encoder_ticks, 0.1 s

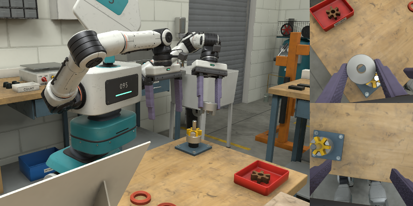R joints 128 19 -93 102 -59 92 -84, 364 -30 169, 10 -2 -99, -22 -98 -1, 128. L joints -45 137 67 103 127 -65 12, 471 101 179, 22 -40 -89, -67 -72 16, 57. Torso joints 244. Base. Camera 895 -916 473, -53 81 -25, 84 55 1
3508,2261,993,3211,1381,3096,1090,128,1540,3612,2807,3215,3494,1303,2188,57,244,0,0,2048

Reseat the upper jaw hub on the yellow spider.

3506,2365,1002,3279,1420,3124,1067,128,1596,3651,2799,3280,3470,1284,2263,47,245,0,0,2048
